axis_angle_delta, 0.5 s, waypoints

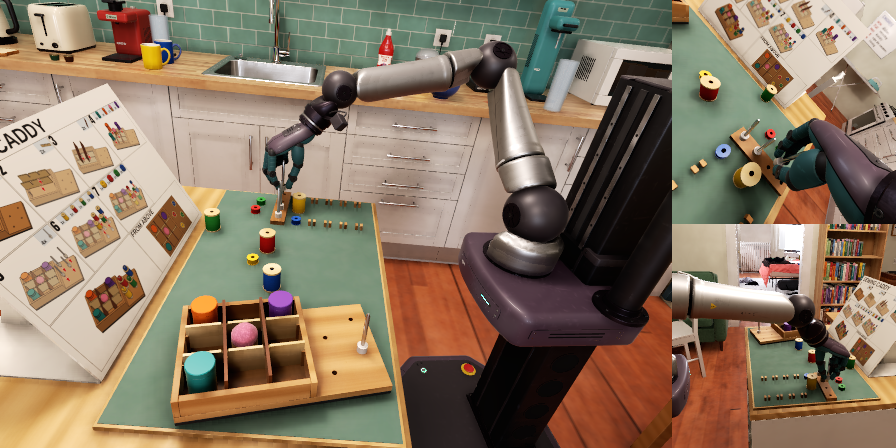R 552 -185 915, 2 1 -100, 98 19 2, 7, tips 16 35 125, 24 58 125, 6 56 126, -10 42 57, -21 41 52. Base. Camera 551 626 1310, -13 -84 -52, -99 10 10

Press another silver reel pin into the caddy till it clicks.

position: -0.8 4.7 6.8; rotation: -0.01 0.00 -1.00 18.0; gripper: 0.0; thumb: 0.0 0.9 -0.3; index: -0.1 -0.3 -0.1; middle: 0.0 -0.6 -0.3; ring: 0.0 0.0 0.0; little: 0.0 0.0 0.0
base: 0.0 0.0 0.0
